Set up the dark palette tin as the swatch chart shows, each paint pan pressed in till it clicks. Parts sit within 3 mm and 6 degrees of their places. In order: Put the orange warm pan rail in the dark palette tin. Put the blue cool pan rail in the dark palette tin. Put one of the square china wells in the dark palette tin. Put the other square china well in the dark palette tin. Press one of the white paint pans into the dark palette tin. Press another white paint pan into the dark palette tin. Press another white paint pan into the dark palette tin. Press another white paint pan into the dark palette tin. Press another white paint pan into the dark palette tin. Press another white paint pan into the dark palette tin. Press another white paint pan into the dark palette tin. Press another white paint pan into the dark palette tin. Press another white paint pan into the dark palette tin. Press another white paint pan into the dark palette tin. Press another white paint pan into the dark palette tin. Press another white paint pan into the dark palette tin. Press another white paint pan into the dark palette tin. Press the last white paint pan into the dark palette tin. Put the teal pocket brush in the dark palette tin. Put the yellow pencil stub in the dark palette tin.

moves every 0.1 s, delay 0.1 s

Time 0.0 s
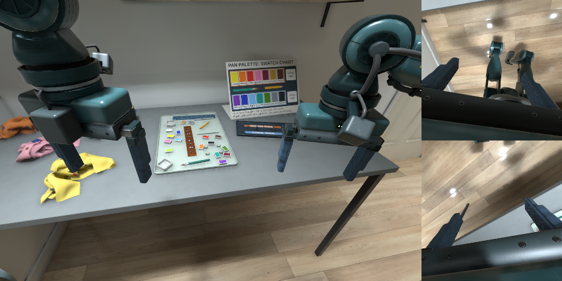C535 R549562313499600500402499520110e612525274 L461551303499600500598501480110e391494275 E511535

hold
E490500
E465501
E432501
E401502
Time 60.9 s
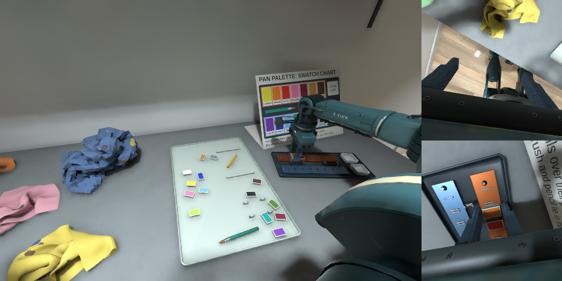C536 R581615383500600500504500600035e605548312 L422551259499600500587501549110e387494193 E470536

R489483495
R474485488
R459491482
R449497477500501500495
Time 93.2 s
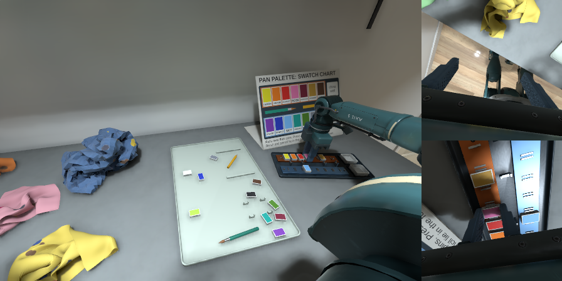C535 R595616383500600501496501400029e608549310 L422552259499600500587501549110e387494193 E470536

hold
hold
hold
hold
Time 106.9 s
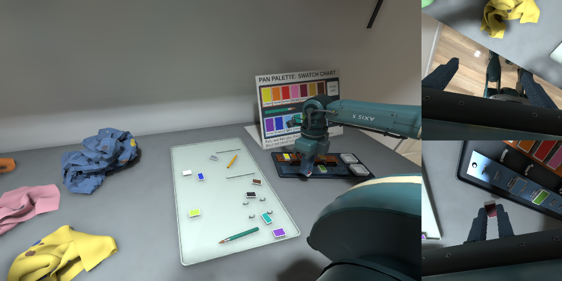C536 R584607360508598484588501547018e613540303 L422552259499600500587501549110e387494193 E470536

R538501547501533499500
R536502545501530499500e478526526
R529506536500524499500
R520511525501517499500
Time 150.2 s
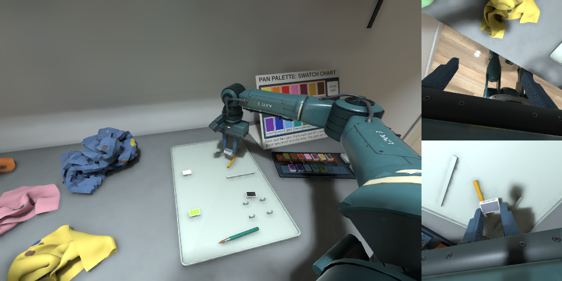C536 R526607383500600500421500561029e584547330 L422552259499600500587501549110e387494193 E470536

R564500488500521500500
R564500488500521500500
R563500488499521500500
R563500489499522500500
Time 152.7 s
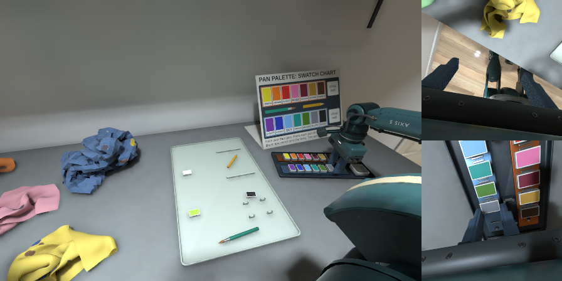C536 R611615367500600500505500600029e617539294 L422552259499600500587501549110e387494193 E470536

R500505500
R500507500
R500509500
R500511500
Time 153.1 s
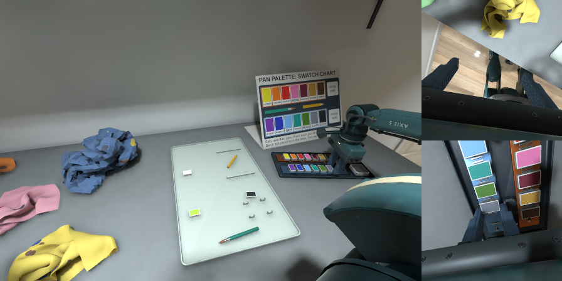C535 R611616367500600500505500600029e618539295 L422552259499600500587501549110e387494193 E470536

R500500500
hold
hold
hold
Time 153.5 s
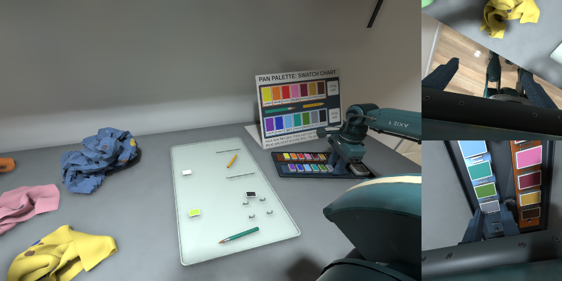C536 R611616367500600500505500600029e617539295 L422552259499600500587501549110e387494193 E470536

hold
hold
R500500500500500500510
R500500500500500500506
hold
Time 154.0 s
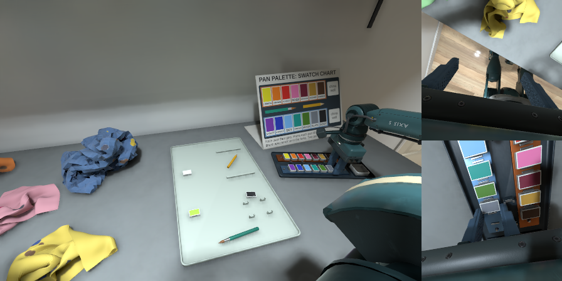C536 R611616367500600500505500600035e617539295 L422551259499600500587501549110e387494193 E470536

hold
R500497500
R500489500
R493483497500503500500
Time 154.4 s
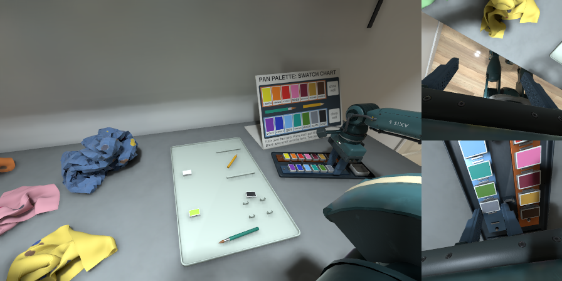C536 R611614366500600500505500600035e617539294 L422552259499600500587501549110e387494193 E470536

R477484492500509500500
R460488487500517500500
R447494482500526500500
R440499480500532500506
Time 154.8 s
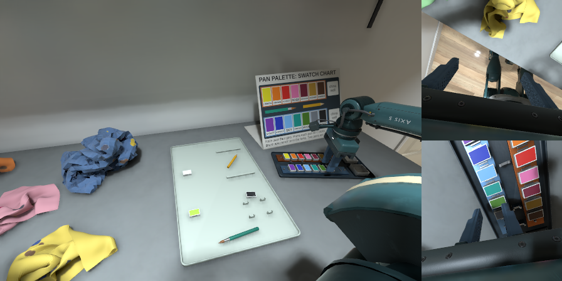C536 R595609361500600500528500596035e619538291 L422552259499600500587501549110e387494193 E470536

R439500480500535500500
R440501479500536500500
R442500480500536500500
R441500480500537500500
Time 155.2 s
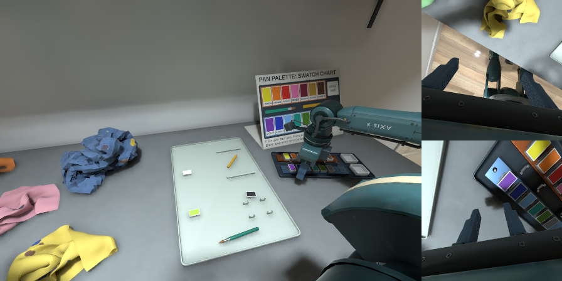C536 R569609353500600500572499569041e617539296 L422552259499600500587501549110e387494193 E470536

R441500480500537500500
R441501480500536500500
R440500480500534501500
R446501482500529501500e475511532
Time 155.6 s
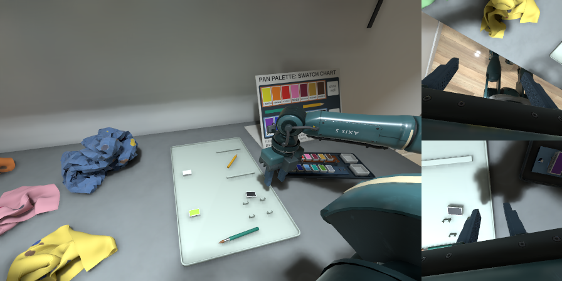C536 R544609344500600500597500524041e609544308 L422552259499600500587501549110e387494193 E470536

R459503486500522500500
R474503492500514500500
R489502496
hold
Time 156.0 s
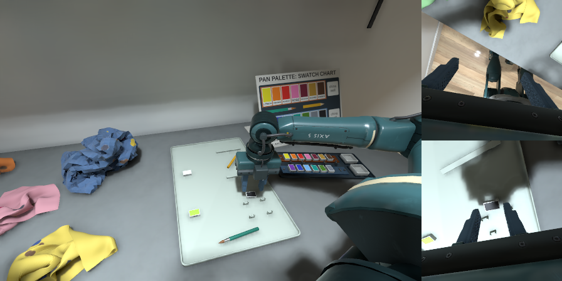C536 R531610340500600500600500502041e602547316 L422552259499600500587501549110e387494193 E470536

R500500500
hold
R500504500
R502512501
R502518501
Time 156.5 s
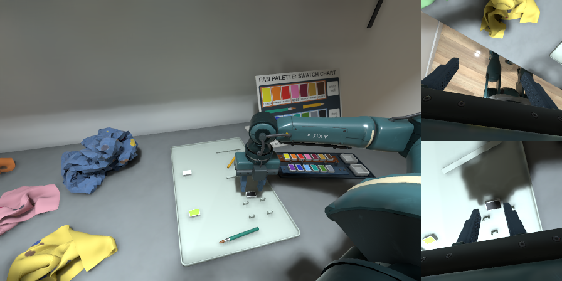C536 R531611340500600500600500502041e602547316 L422552259499600500587501549110e387494193 E470536

R501517500
R500512500
R500505500
hold
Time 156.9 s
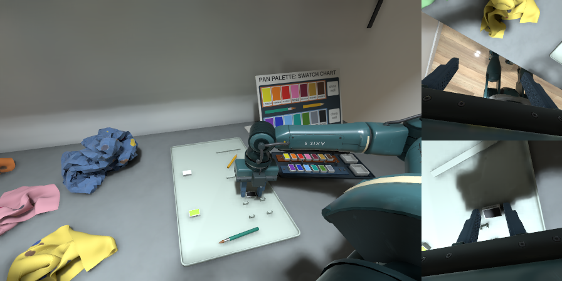C536 R532617341500600500600500502041e602549316 L422552259499600500587501549110e387494193 E470536

R500500500500500500478
R500500500
hold
hold
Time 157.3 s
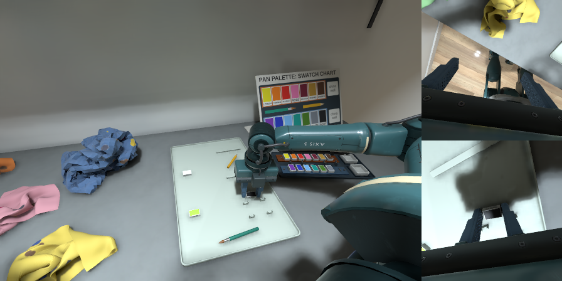C536 R532617341500600500600500502030e602549316 L422552259499600500587501549110e387494193 E470536

hold
hold
R500492500
R502483501500499500500
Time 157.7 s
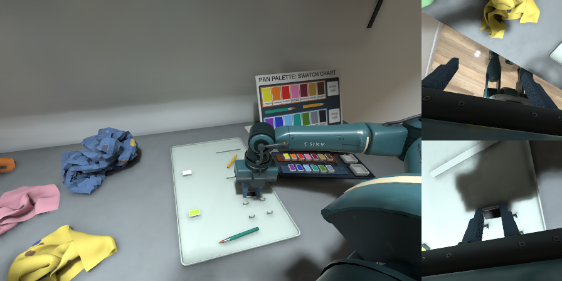C536 R532616341500600500600500502029e602548316 L422552259499600500587501549110e387494193 E470536

R514477505500494500500
R529477509500487500500
R547485515499478500500
R560494519499471500500
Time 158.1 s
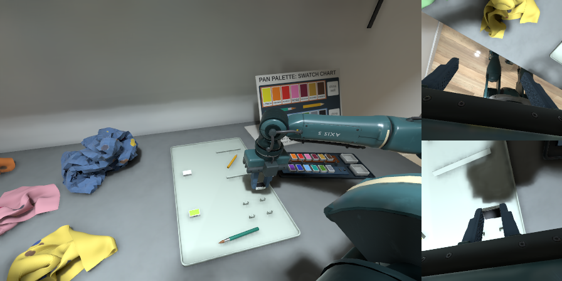C536 R544607344500600500598500521029e609544308 L422552259499600500587501549110e387494193 E470536

R565500521500466500500
R566500521500464500500
R566500521500463500500
R566500521500462500500e511496479
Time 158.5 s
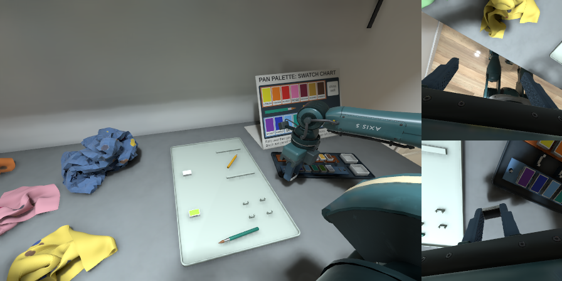C536 R572607353500600500575501566029e617538295 L422552259499600500587501549110e387494193 E470536

R566501521500462500500
R565500521500463500500
R564501521500465500500
R561503520501468500500
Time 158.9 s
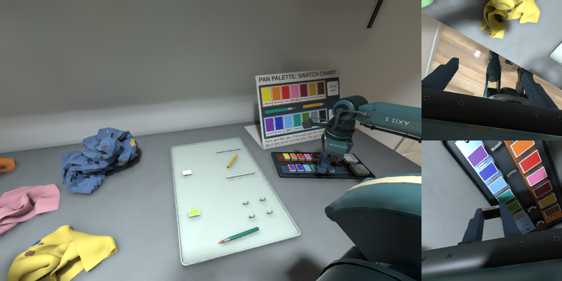C536 R600607362499600499531501595029e619538291 L422552259499600500587501549110e387494193 E470536

R546510515501476500500
R527515509500484499500
R511512504500491499500
R503505502
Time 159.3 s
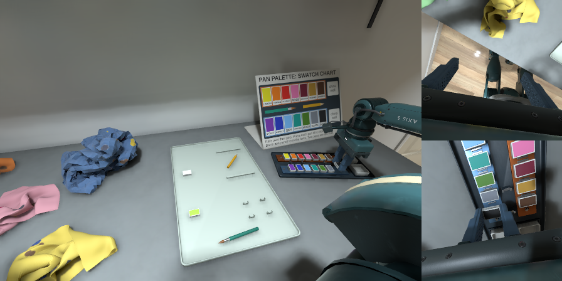C536 R614612366500600500505500600029e618538293 L422552259499600500587501549110e387494193 E470536

hold
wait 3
R499501500
R499503500
R499505500
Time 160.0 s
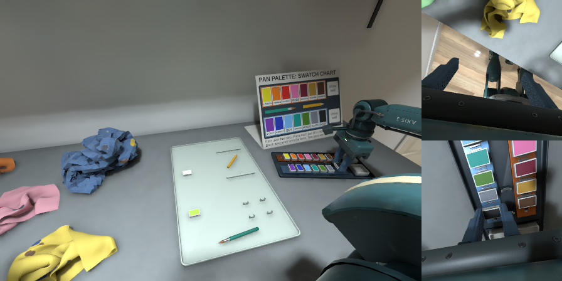C536 R614613366500600500505500600029e618538294 L422552259499600500587501549110e387494193 E470536

R500505500
R500505500
R500505500
R500505500
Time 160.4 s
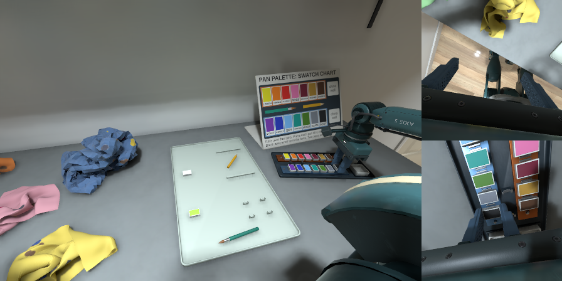C536 R614615366500600500505500600029e617539294 L422552259499600500587501549110e387494193 E470536

R500505500
R500506500
R500508500
R500510500
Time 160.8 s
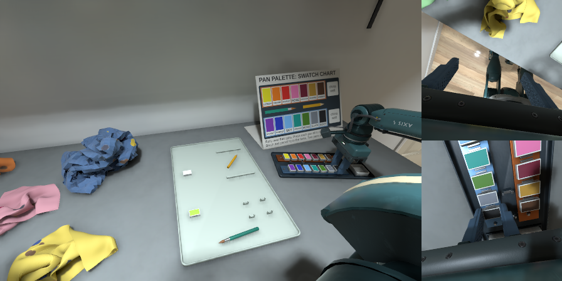C535 R614616367500600501505499600029e618539295 L422552259499600500587501549110e387494193 E470536

R501501501
R500501500
hold
hold
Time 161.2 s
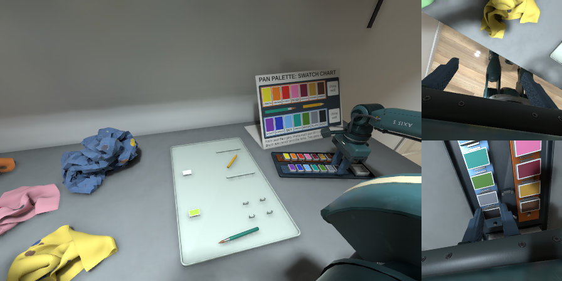C536 R614616366500600500505500600029e617539294 L422552259499600500587501549110e387494193 E470536

hold
hold
R500501500500500500510
R499501500500499500506
hold
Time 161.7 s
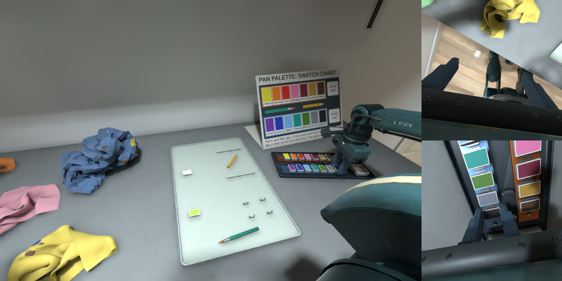C536 R614616366500600500504500600035e617539294 L422552259499600500587501549110e387494193 E470536

R500500500
R501499500
R500493500
R499485499
